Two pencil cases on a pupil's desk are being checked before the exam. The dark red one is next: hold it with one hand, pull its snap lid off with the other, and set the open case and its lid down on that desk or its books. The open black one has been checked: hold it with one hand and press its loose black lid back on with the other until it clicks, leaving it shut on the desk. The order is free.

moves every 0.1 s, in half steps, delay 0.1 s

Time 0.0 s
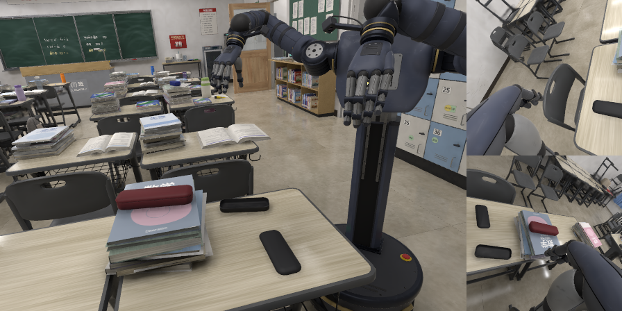C523 R498537494500600500447500415096t515488623i521606624m504606625r487607622l472604602e534484591 L560539389500600500553500585096t515512623i521394624m504394625r487393622l472396602e648520398

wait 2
Ri501500500r500489501l500498501
Ri502500500m501500500r500458494l502476507
Ri502500500m502500500r502437467l506446496
Rm502500500r503451448l507440468
Rl505463455
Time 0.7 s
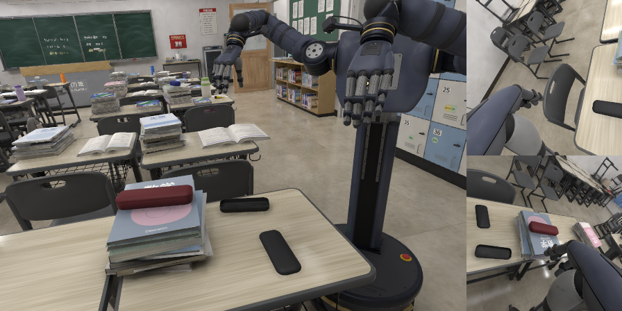C523 R498537494500600500447500415096t515488623i523605624m505606625r488561612l474575609e534484591 L560539389500600500553500585096t515512623i521394624m504394625r487393622l472396602e648520398

Rl501490466
Rl500500486
Rr500501495l500501494
hold
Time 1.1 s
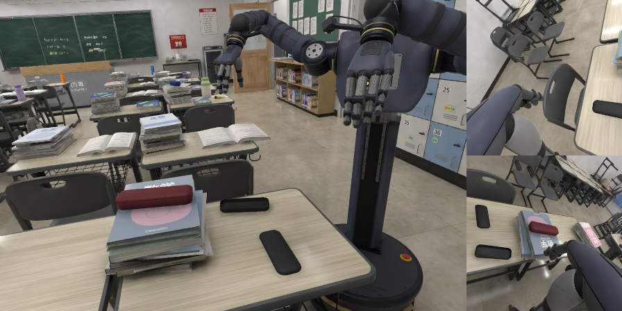C523 R498537494500600500447500415096t515488623i523606624m506606625r490540571l478538563e534484591 L560539389500600500553500585096t515512623i521394624m504394625r487393622l472396602e648520398

Li501500500r500511501l500502501
Rr500500499 Li502500500m501500500r500542494l502524507
Li502500500m502500500r502563467l506554496
Lr503549448l507560468
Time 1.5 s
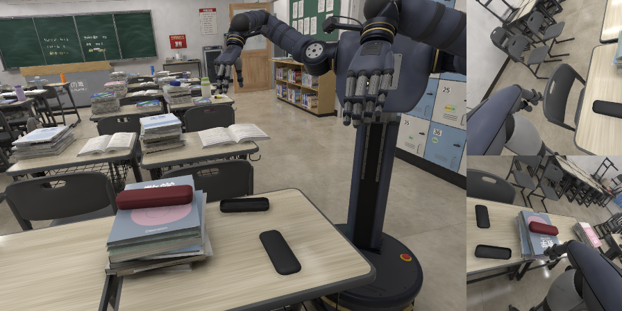C523 R498537494500600500447500415096t515488623i523606624m506606625r490541566l479539560e534484591 L560539389500600500553500585096t515512623i522395624m504394625r487411622l472403606e648520398

Ll505537455
Lr501503481l501510466
Ll500500486
Lr500500495l500499494
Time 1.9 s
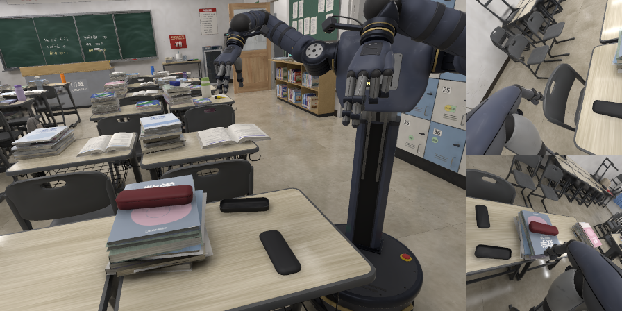C523 R498537494500600500447500415096t515488623i523606624m506606625r490541566l479539560e534484591 L560539389500600500553500585096t515512623i523394624m506394625r490460571l479462566e648520398

Re492514502
Re482536509
Re473554509
Re472558508
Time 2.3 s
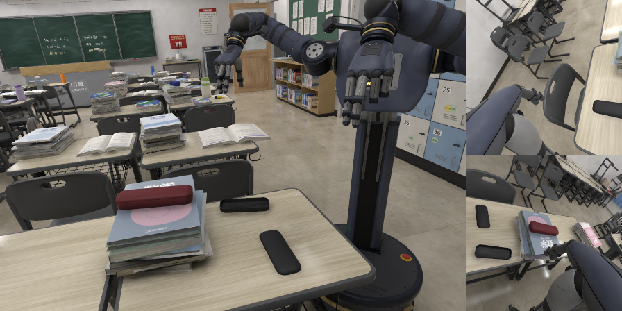C523 R498537494500600500447500415096t515488623i523606624m506606625r490541566l479539560e532487592 L560539389500600500553500585096t515512623i523394624m506394625r490460566l479461560e648520398

Re473556505
Re475552501
Rt500503501i500494501m500497500e476548496 Lt500497501i500506501m500503500
R497502490501498502500t500511501i500487501m500488500 L501508502500504500500t500489501i500515501m500512500
